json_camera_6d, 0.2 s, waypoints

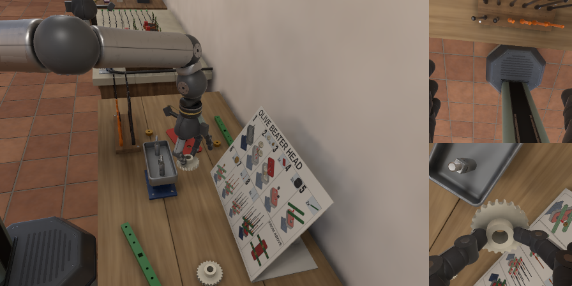R -76 38 913, -9 80 60, 56 -45 69, 24, tips 0 -22 144, 23 80 144, 0 19 146, -23 80 144. L -424 -340 1065, -8 80 59, 30 58 -75, 126, tips 0 76 145, 23 -74 147, 0 -74 147, -23 -74 147. Base. Camera 746, 8 -80 -59
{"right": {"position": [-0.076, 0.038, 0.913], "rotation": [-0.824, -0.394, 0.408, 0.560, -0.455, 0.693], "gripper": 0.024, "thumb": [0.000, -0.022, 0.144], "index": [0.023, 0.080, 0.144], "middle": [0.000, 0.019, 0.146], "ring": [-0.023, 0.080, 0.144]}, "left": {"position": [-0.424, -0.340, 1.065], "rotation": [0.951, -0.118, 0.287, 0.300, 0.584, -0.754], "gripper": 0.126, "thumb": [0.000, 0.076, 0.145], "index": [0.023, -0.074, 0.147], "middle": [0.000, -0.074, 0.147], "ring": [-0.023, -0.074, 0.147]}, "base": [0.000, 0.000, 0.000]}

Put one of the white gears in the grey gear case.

{"right": {"position": [-0.095, -0.008, 0.927], "rotation": [-0.812, -0.405, 0.421, 0.577, -0.444, 0.686], "gripper": 0.009, "thumb": [0.000, -0.014, 0.142], "index": [0.023, 0.077, 0.145], "middle": [0.000, 0.006, 0.141], "ring": [-0.023, 0.077, 0.145]}, "left": {"position": [-0.424, -0.340, 1.065], "rotation": [0.951, -0.119, 0.286, 0.300, 0.583, -0.755], "gripper": 0.126, "thumb": [0.000, 0.076, 0.145], "index": [0.023, -0.074, 0.147], "middle": [0.000, -0.074, 0.147], "ring": [-0.023, -0.074, 0.147]}, "base": [0.000, 0.000, 0.000]}
